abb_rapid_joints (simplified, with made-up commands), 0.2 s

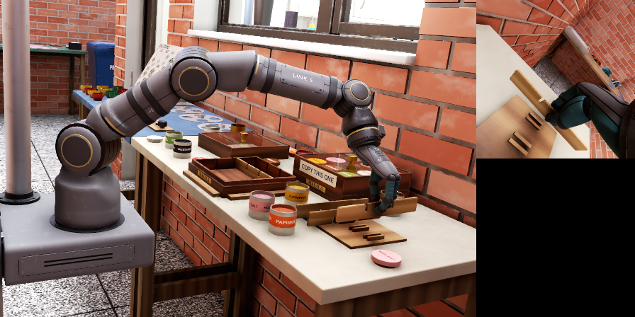R joints 38 44 20 59 -51 69 80, 531 -339 872, 1 0 -100, -1 -100 0, 1, tips 13 32 104, 17 45 105, 3 45 105. Torso joints 399. Base. Camera -149 -1016 1175, 46 85 -25, 89 -46 9
MoveAbsJ [37.7,44.3,20.0,58.6,-51.2,69.1,80.5], v10, fine, tool0;
g_MoveTo 0.5;
Set_thumb [13.0,32.2,104.1];
Set_index [17.2,45.3,105.0];
Set_middle [3.1,45.4,105.3];
Set_torso [399.3];
Set_base [0.0,0.0,0.0];

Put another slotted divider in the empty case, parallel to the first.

MoveAbsJ [39.0,39.1,21.4,64.9,-50.5,66.4,78.3], v150, fine, tool0;
g_MoveTo 0.0;
Set_thumb [14.0,42.4,100.0];
Set_index [16.8,38.3,102.3];
Set_middle [3.4,42.2,103.3];
Set_base [-0.1,-0.1,0.0];
